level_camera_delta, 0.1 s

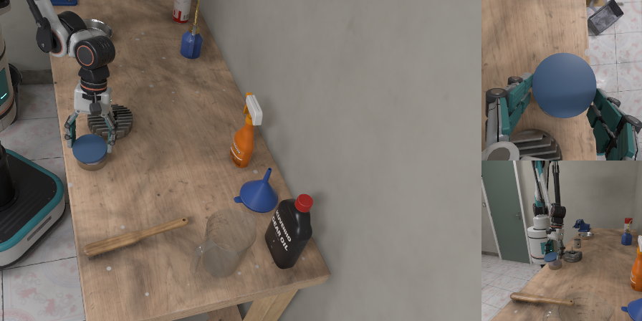R -203 938 867, 0 96 -27, -100 0 -3, 88. Camera 1019, 16 72 68, 98 -22 0

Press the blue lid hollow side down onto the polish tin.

R500517511501500504494
